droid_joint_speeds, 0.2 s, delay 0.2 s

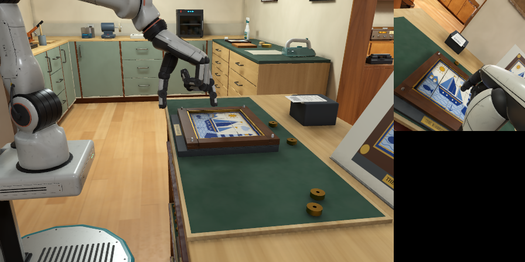R joints 25 -15 116 3 51 -48, 516 -151 111, 1 -8 -100, 100 -1 1, 82, tips 22 -2 177, 22 140 178, 9 62 105, -14 57 94, -30 56 84. Torso joints 330. Base. Camera 428 -999 346, 12 93 -36, 99 -13 1

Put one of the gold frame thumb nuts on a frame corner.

[0.17, 0.28, -0.30, -0.08, -0.03, 0.25, 0.60, 0.000, 0.054, -0.002, 0.000, -0.047, 0.000, 0.000, 0.000, 0.000, 0.000, 0.000, 0.000, 0.000, 0.000, 0.000, 0.000, 0.000, 0.000, 0.00]
